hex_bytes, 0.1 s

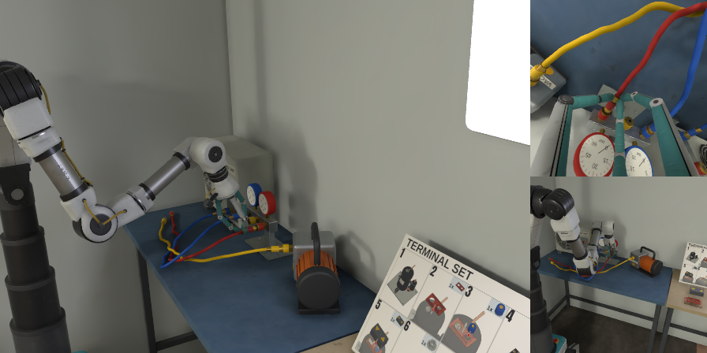R -95 703 1623, 29 93 22, -45 -7 89, 5, tips 0 -17 197, 7 1 201, 2 2 198. Base. Camera 815, -1 31 95, 100 4 0

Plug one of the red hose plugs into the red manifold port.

8048007F9800800800AF8800800800800800800800800800806800802
